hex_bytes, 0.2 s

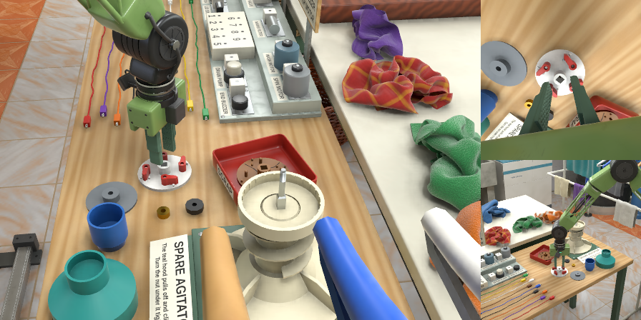R -135 623 768, 0 100 0, 44 0 90, 33. Camera 665, 1 64 77, 100 -1 0

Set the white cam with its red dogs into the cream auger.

7F67EE8507FD8018FBAE6
